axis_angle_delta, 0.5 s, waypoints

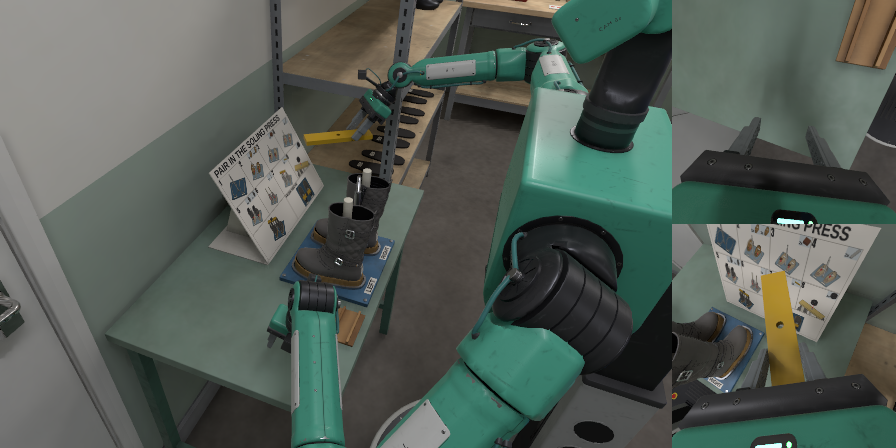R 574 -517 257, 49 36 -79, 60 -80 0, 44. L 477 135 76, 30 -8 -95, -95 -5 -30, 67. Base. Camera 198 667 906, 26 -73 -63, -93 -36 4

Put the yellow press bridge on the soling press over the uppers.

right position: -3.4 13.8 5.1; rotation: 0.01 0.01 1.00 34.7; gripper: 3.4
left position: 0.0 0.0 0.0; rotation: -1.00 0.06 0.00 0.1
base: 0.0 0.0 0.0
